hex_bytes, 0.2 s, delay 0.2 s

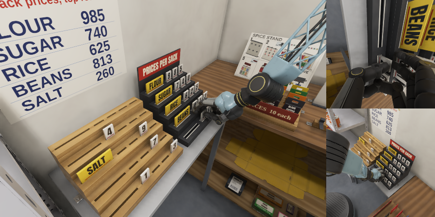R 204 507 608, -49 77 40, -61 -63 48, 3, tips 0 9 163, 30 51 178, 0 35 179, -30 -25 119. Camera 1364, 0 61 80, 100 -1 0

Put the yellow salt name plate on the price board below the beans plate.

80C899723800800800FA1800800800800800800800800800800800800
